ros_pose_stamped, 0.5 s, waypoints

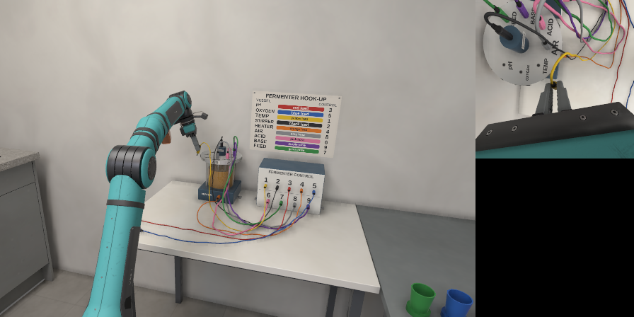R 897 143 272, 17 -30 -94, -90 -43 -2, 10. Camera -336 -468 652, 91 30 -30, 33 -94 4
pose: {position: {x: 0.8968, y: 0.1429, z: 0.2721}, orientation: {x: 0.832, y: -0.527, z: 0.153, w: 0.084}}
gripper: {position: 0.0098}

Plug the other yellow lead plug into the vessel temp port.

pose: {position: {x: 0.9476, y: 0.1159, z: 0.2765}, orientation: {x: 0.802, y: -0.502, z: 0.275, w: 0.174}}
gripper: {position: 0.0000}
